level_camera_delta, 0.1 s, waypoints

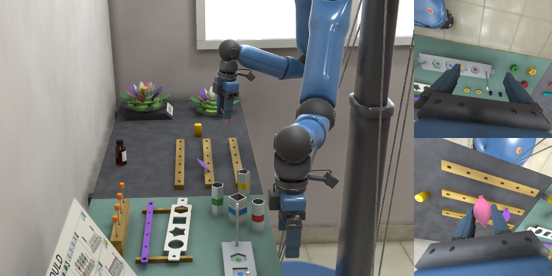R 49 729 1873, -9 100 -3, 47 1 -88, 36. L 166 700 1052, 0 100 0, 2 0 -100, 94. Base. Camera 1729, -1 40 92, 100 1 0

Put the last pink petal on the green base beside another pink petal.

R494500562502487503498 L500500500 B500500500
